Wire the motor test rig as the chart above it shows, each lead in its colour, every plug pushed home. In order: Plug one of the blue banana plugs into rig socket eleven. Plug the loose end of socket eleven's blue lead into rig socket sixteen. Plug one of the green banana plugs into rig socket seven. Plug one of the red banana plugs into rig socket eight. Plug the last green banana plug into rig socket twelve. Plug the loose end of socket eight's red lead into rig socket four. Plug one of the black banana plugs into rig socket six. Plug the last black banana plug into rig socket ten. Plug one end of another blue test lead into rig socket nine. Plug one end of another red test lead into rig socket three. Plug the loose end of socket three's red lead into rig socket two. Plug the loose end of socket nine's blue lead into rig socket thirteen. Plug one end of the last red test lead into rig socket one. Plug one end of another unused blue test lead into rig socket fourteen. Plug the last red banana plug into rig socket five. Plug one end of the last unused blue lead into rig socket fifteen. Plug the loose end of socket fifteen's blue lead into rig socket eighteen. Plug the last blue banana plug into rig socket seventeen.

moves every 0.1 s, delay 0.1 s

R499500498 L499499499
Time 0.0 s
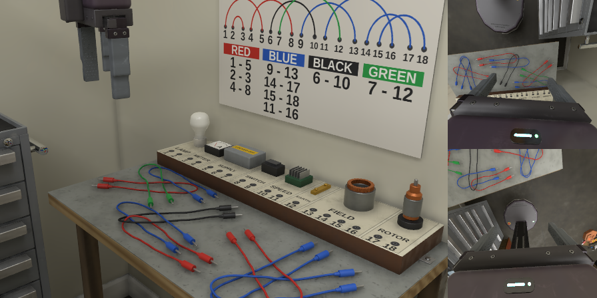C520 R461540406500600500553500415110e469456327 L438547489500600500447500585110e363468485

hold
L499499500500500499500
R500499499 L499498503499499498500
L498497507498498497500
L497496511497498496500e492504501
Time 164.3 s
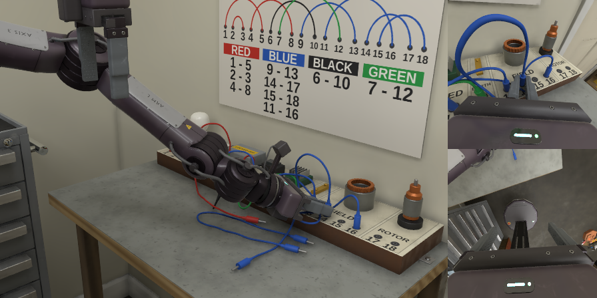C520 R461539406500600500553500415110e469456327 L555617473588540526528500404011e435542475

hold
hold
hold
L498506500500500502500
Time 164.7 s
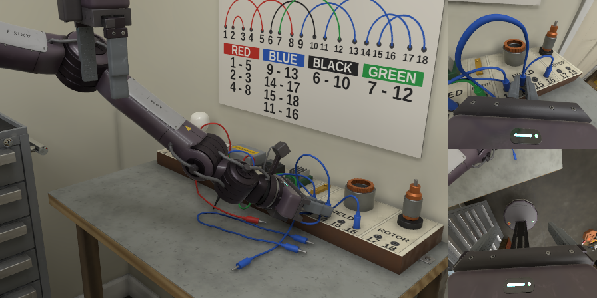C520 R461539406500600500553500415110e469456327 L555617473588539526528500404011e436542475

L499500500500500500510e496505503
L499499500e496506503
hold
hold
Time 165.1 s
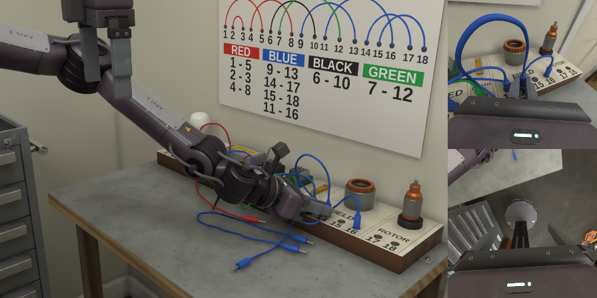C520 R462540406500600500553500415110e469456327 L555617473588539526528500404011e434543476

hold
hold
hold
hold
L495497498
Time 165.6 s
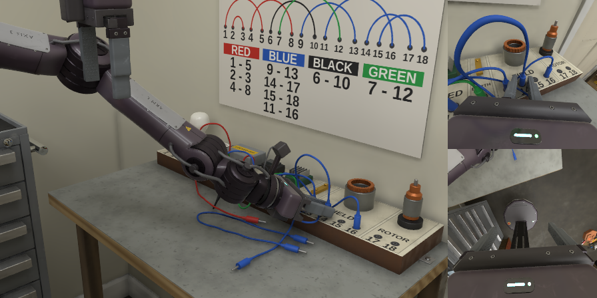C520 R462540406500600500553500415110e469456327 L555617473588539526528500404021e434543476

L490494497
L483488496498499500500
L476481495494498500500
L474469495485494501500
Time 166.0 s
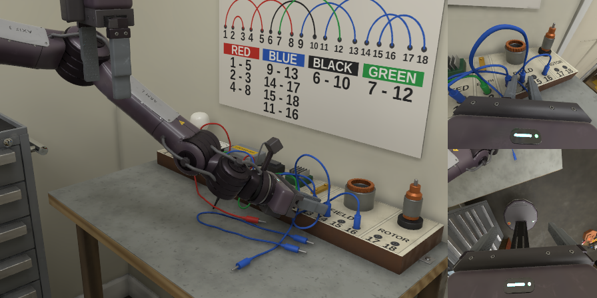C520 R462540406500600500553500415110e469456327 L550614472588540526529498404021e432540480

L475460497476490502503
L476460500468486503500
L477467503463483504500e472501521
L479478505462480504500e479506513
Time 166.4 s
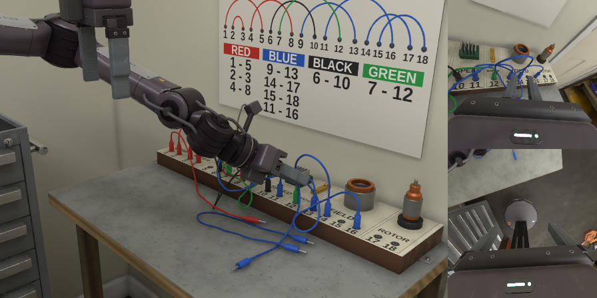C520 R461540406500600500553500415110e469456327 L539599471582553522545463418021e420535494

L481488507462478505500e486511506
L482496508463476507500e492512502
L483499510464475508500e497510499
L484500509466473509500
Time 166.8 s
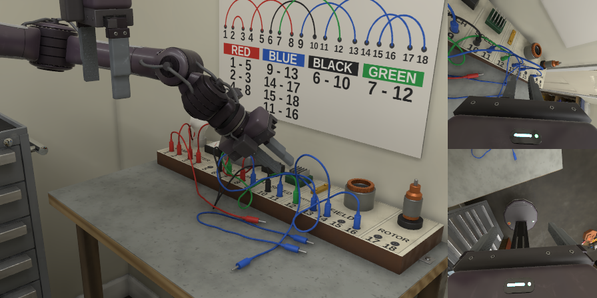C520 R461540406500600500553500415110e469456327 L531594475571569513569435468024e412538498

L484501509468472509500
L484503509469471510500
L484506509470470511500
L484510508472468512500
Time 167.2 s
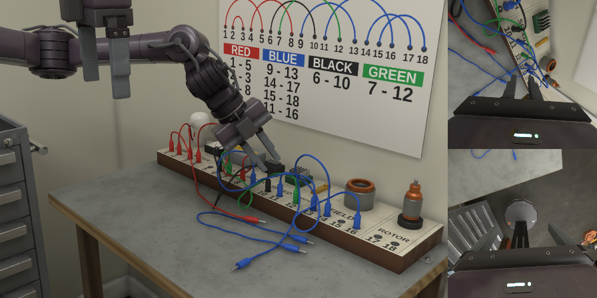C520 R461540406500600500553500415110e469456327 L524595479557582503578446532024e412542497

L484518508474467514500
L486528507476468514500
L487536506479470513500
L490539504485476511500
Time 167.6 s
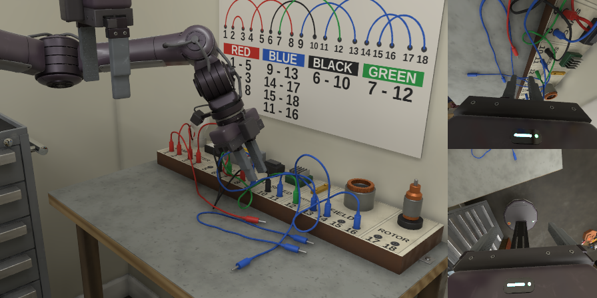C520 R461540406500600500553500415110e469456327 L518605483540591492557482580024e416545493

L493535502491483508500
L495526500495490505500
L497515500497495503500
L499506499499498501500
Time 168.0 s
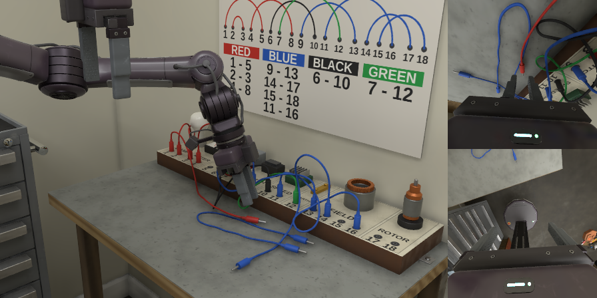C520 R462540406500600500553500415110e469456327 L515619484532594488538499593024e419550489

L499501499
hold
hold
hold
L500504499500497501496
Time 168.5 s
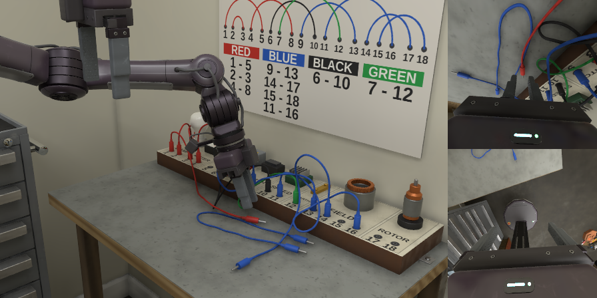C520 R461540406500600500553500415110e469456327 L515620484531594488537500593024e420551488

L501511499501494502492
L501516498501494502500
L500518498501495502500
L500515499
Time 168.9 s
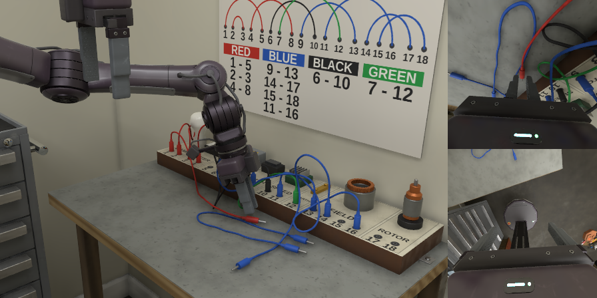C520 R461540406500600500553500415110e469456327 L516625484530595490531500595016e421552486

L499509499
L498504499500499500500
L498500499
hold
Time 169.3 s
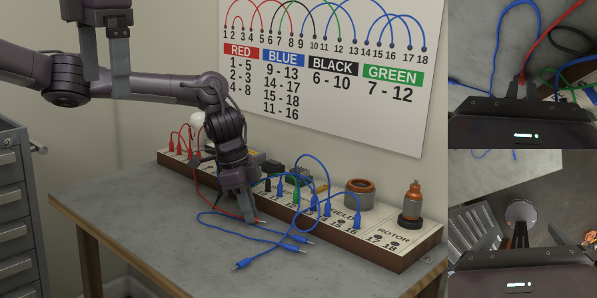C520 R461540406500600500553500415110e469456327 L516629484529595492528500596016e422553484

L499500499500500500484
hold
hold
hold
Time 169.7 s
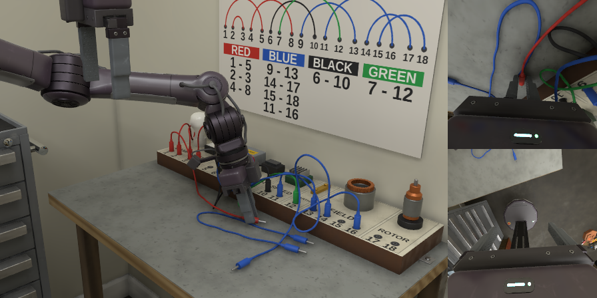C520 R461540406500600500553500415110e469456327 L516629484529595492527500596016e422553484

hold
hold
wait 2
L497496500
L495491501501501500500
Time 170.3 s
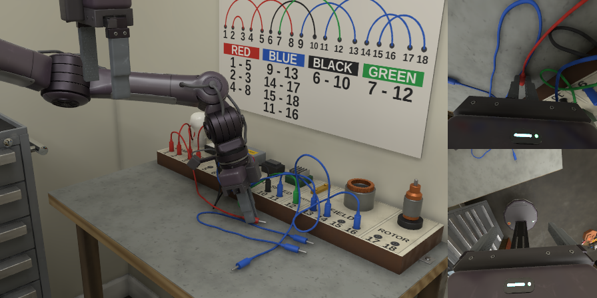C520 R461540406500600500553500415110e469456327 L516629483529595491528500596012e422553484

L488480503505506498500
L480472505511513495500e474495524
L471472508519522493500
L466475509526530492500
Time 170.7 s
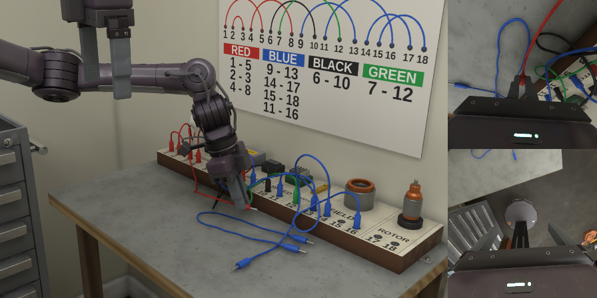C520 R462540406500600500553500415110e469456327 L510620486533594499540487591012e415552491

L464479511531533493500
L465481513534534495500
L465483515536534497500
L466484517538532499500
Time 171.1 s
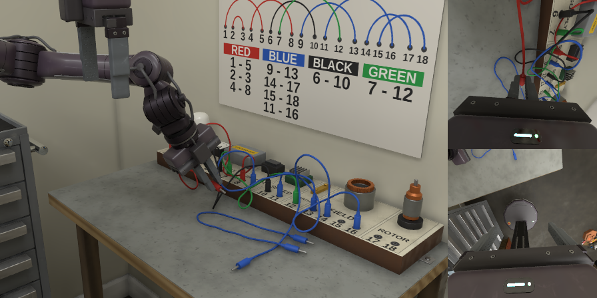C520 R461540406500600500553500415110e469456327 L494611492547585523573447544012e394548502

L470487518537528502500
L475489520536525504500
L481490524535522505500
L488490530534520506500
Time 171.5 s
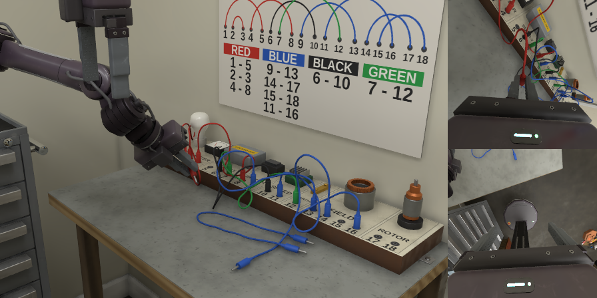C520 R461540406500600500553500415110e469456327 L482606501558568544580444480012e375540507

L494489535533518507500e485483502
L504489544532516507500
L515489552530513507500
L521493551527510507500
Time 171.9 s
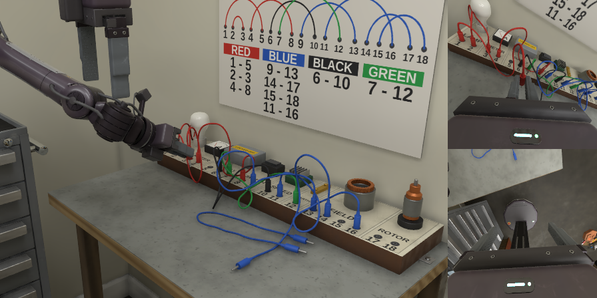C520 R461539406500600500553500415110e469456327 L481602519565550558575473439012e367534508

L521497545522508506500
L517505532515505504500
L512512519509503502500
L507516509
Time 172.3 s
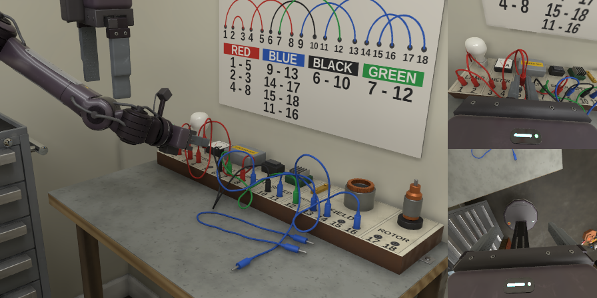C520 R461540406500600500553500415110e469456327 L489603537567538564569498428012e375534508

L505516504
L503513501500500500500
L502508499e509502499
L500503499
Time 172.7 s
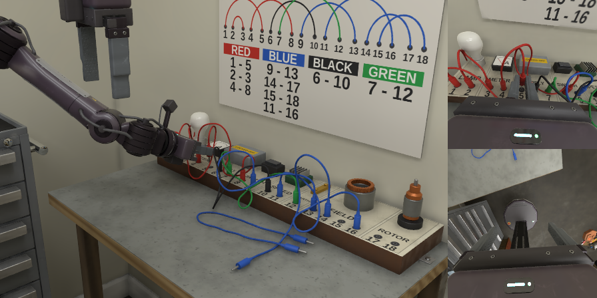C520 R461540406500600500553500415110e469456327 L491610539568537564569500427012e380538508

hold
hold
hold
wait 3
L500499498
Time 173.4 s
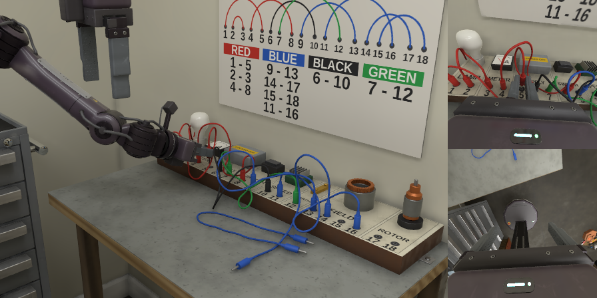C520 R461540406500600500553500415110e469456327 L491611539568537564569500427012e381537508

hold
L500499498
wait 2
L498499500
L496500501500500501500
L498503501
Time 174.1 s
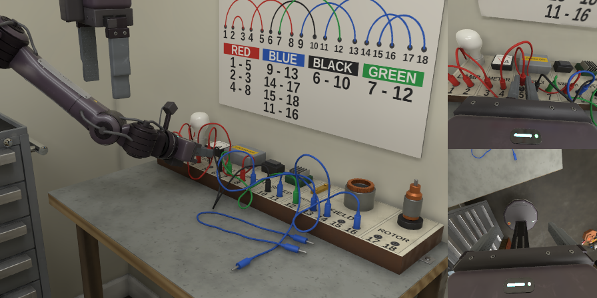C520 R461540406500600500553500415110e469456327 L491611539568537564569500427012e381537508

L501505500
L503504499
L504501498
L504501499
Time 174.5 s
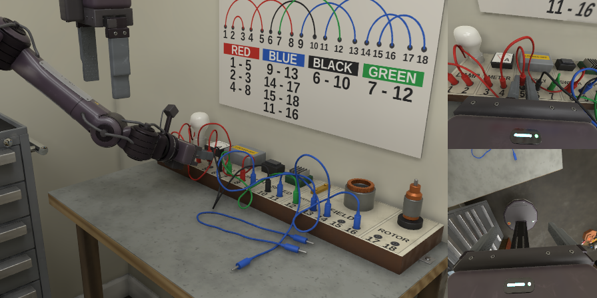C520 R461540406500600500553500415110e469456327 L492613540567537564569500427012e382538507

L502503499
L500506499
L499509499
L499510499
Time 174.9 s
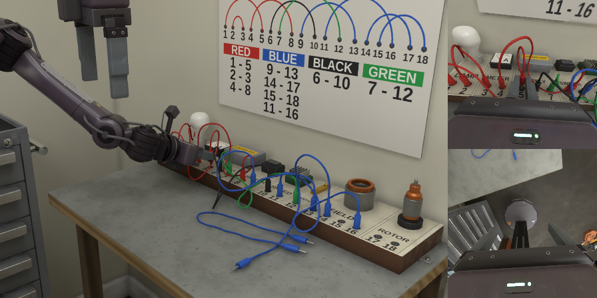C520 R461539406500600500553500415110e469456327 L492613540568536564569500428012e384539507

hold
hold
hold
L500503499
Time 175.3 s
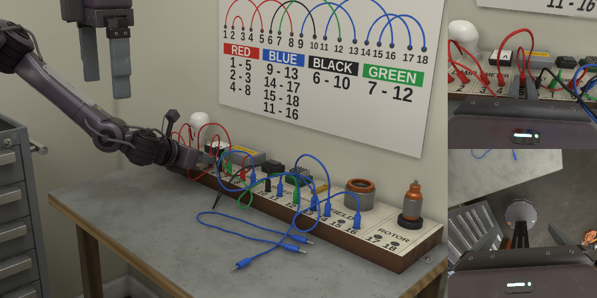C520 R461540406500600500553500415110e469456327 L492616539567537564569500427012e384540507

L500506499
L500510499
L500513499
L500516499
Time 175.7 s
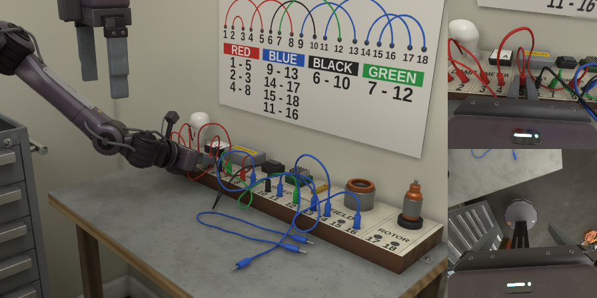C520 R461539406500600500553500415110e469456327 L492616539568536565569500428012e385541506

L499516499
L499514499498501503500
hold
hold
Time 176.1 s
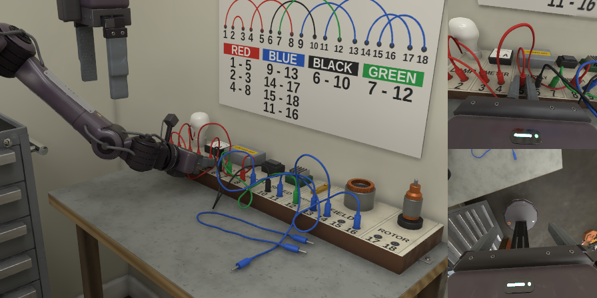C520 R461539405500600500553500415110e469456327 L492617539568534565569500428012e386542506

hold
L500507499499501502500
L500501499500500500510
L500500499
L500499499
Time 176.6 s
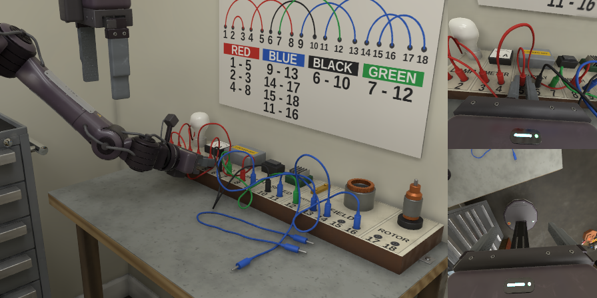C520 R461540406500600500553500415110e469457327 L492617539568534565569500428012e386542506

hold
hold
hold
L499499498
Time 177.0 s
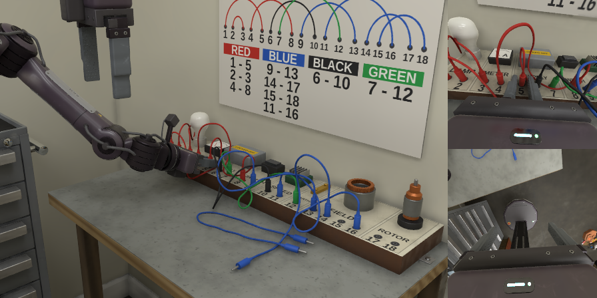C520 R462540406500600500553500415110e469456327 L492617540568534565569500428022e386542506

hold
hold
hold
L497498496
L493496492
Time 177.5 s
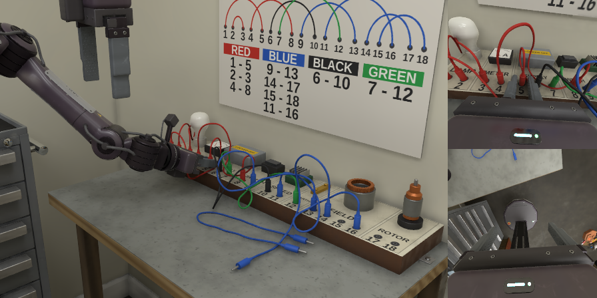C520 R461540406500600500553500415110e469456327 L492617539568534565569499428022e385542506

L485492485
L479490476
L473487468e485491503
L470485463499500499500
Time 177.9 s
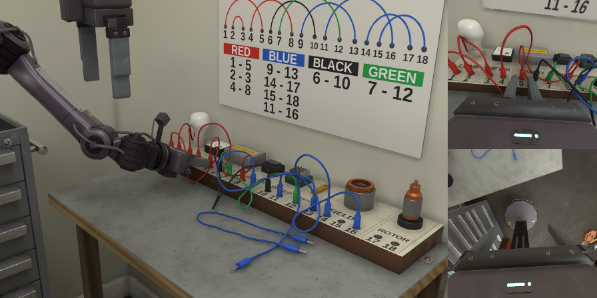C520 R461540406500600500553500415110e469456327 L486615533568535565569499428022e380540507

L474478462493499497500
L480473463487497496504
L493471468481495494500
L504472474476494493500
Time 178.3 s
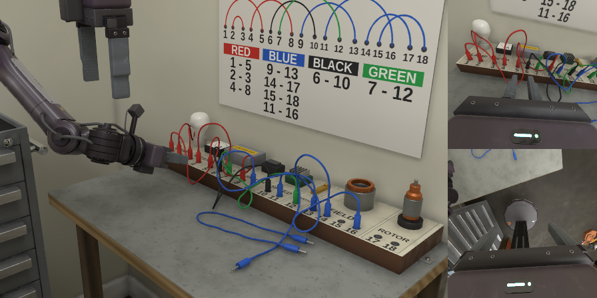C520 R461540406500600500553500415110e469456327 L475606517568539562571489430022e370535508

L509475477475494493506
L514483478475493494500
L519490478474491494500
L523493478472490495500e529502503
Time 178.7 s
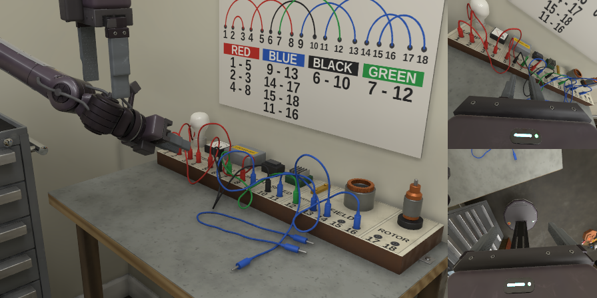C520 R461540406500600500553500415110e469456327 L479596507567553552574459446028e364532508

L529496475468488496500
L535497471464484496500
L539500468462481497500
L541502468462480499500
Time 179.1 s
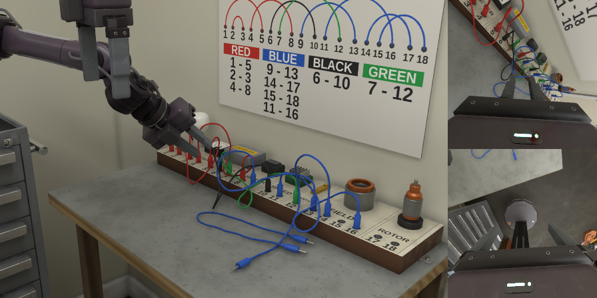C520 R461540406500600500553500415110e469456327 L492594496564568535576436486028e379535508

L542505468462479501500
L542507468462478502500
L540513469464478504500
L537520471465478506500e543511476
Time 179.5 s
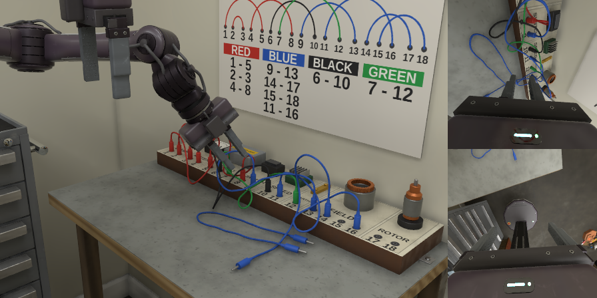C520 R461540406500600500553500415110e469456327 L511596483557582509570446546028e401541502

L531527475469480507500e538513474
L525533480474482507500e532515473
L516536486481486506500
L509533492487490504500
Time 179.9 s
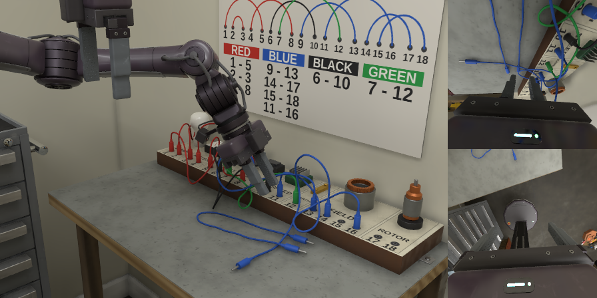C520 R462540406500600500553500415110e469456327 L525608471548586484554485583028e418547491

L504524496492494503500
L501514498496497501500
L500506499499499500500
hold
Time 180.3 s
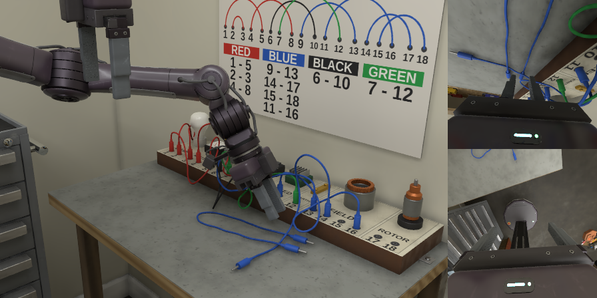C520 R462540406500600500553500415110e469456327 L528619469546586477545500589028e422551485

L499498500500500500500
hold
hold
hold
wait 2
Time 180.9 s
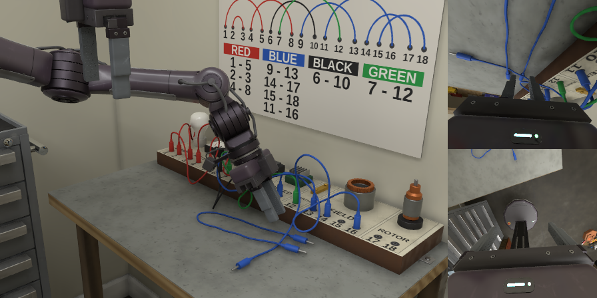C520 R461540406500600500553500415110e469456327 L528620469546586477545500589028e422551485

hold
L498499500
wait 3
L499504501500501499500
L498509504500502499496
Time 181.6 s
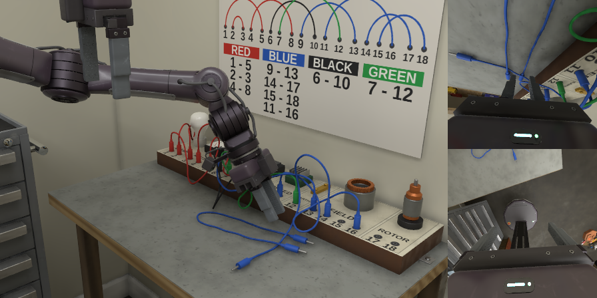C520 R461540406500600500553500415110e469456327 L528620469546586477545500589028e422551485

L499515505500502499500
L502518503499502499500
L506516498
L510510493
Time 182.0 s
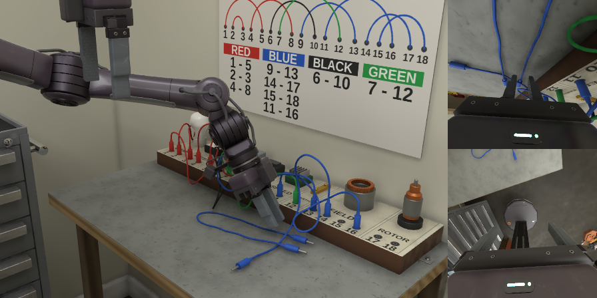C520 R461540406500600500553500415110e469456327 L529626471546585475548500588024e423553484

L512505490
L511501489
L511500490
L511501490
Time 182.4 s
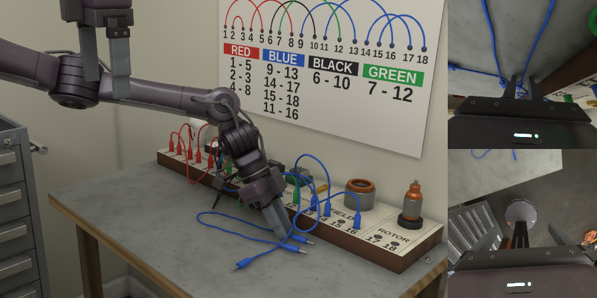C520 R462540406500600500553500415110e469456327 L534629468546585474548500588024e429552477

L508500492
L505500493
L502500496
L500500498
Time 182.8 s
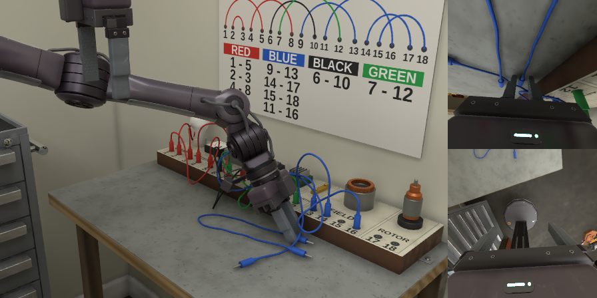C520 R461540406500600500553500415110e469456327 L538629465546585475548500588024e435550471

hold
hold
hold
hold
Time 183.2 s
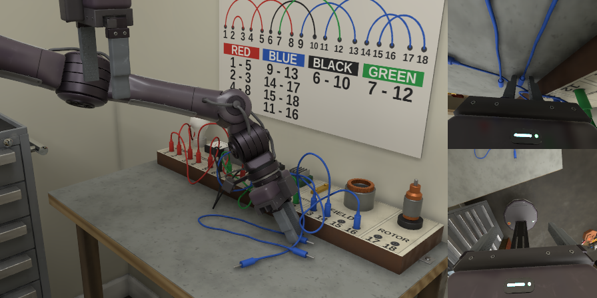C520 R461540406500600500553500415110e469456327 L538629465546585475548500588024e435550470

L501500497
L504500495
L505500493
L505500493
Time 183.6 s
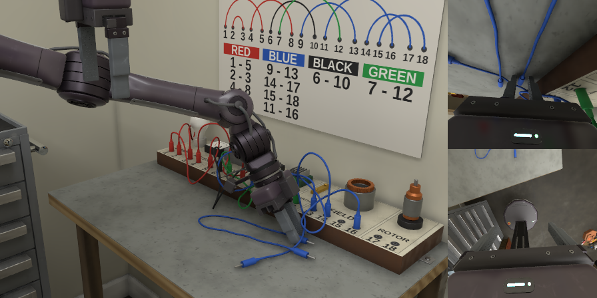C520 R461540406500600500553500415110e469456327 L539629464546585475548500588024e437549468

L502500495
hold
hold
hold
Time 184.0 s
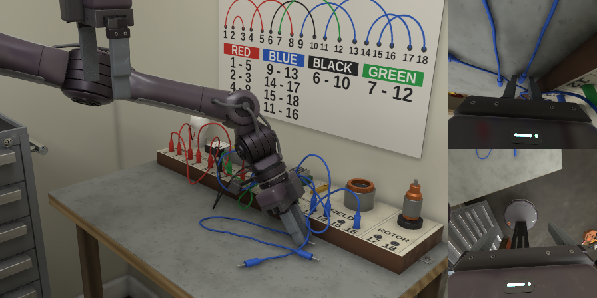C520 R462540406500600500553500415110e469456327 L542629463546585475548500588024e440547464

hold
hold
L497500498500500500490
L497500498500500500490
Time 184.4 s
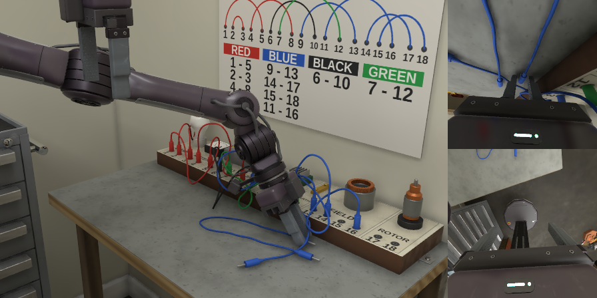C520 R461540406500600500553500415110e469456327 L542629463546585475548500588024e440547464

L497500498500500500490
hold
L497500498500500500491
L497500498500500500493
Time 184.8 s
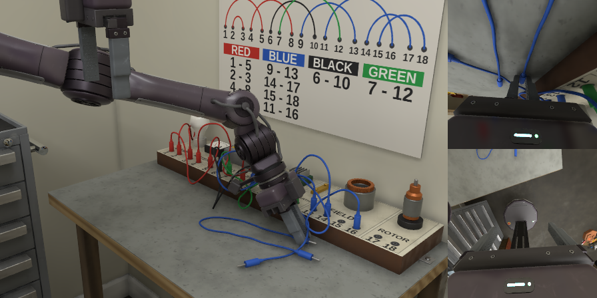C520 R461540406500600500553500415110e469456327 L542629463546585475548500588014e440547464

L497500498500500500493
L497500498500500500493
hold
L497500499500500499494
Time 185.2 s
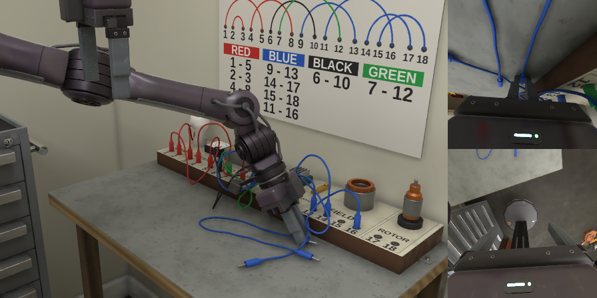C520 R461540406500600500553500415110e469456327 L542629462546585475548500588012e440547463

L497500499500500499494
L497500499500500500494
hold
hold
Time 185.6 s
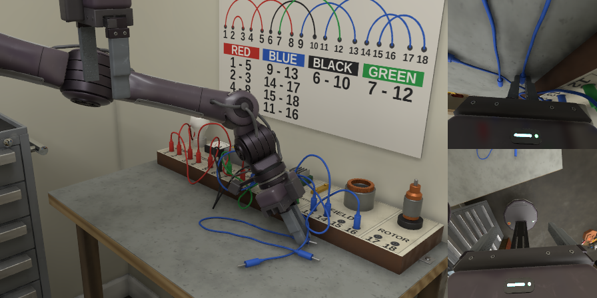C520 R461540406500600500553500415110e469456327 L542629462547585475548500588012e439548464

L494500501
L490500503
L483500507
L477499510
